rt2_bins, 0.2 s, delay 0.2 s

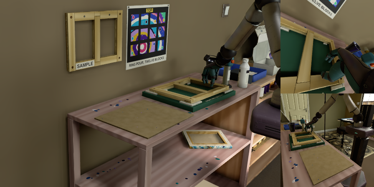R 554 -314 75, 6 -4 -100, 85 -51 7, 43, tips 15 18 124, 24 76 125, 6 76 125, -10 40 66, -22 39 60. Base. Camera -258 1336 584, 58 -75 -31, -78 -62 3

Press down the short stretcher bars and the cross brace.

0 129 134 118 128 128 133 141 128 128 128 128 128 128 128 128 128 128 128 128 128 128 128 128 128 128
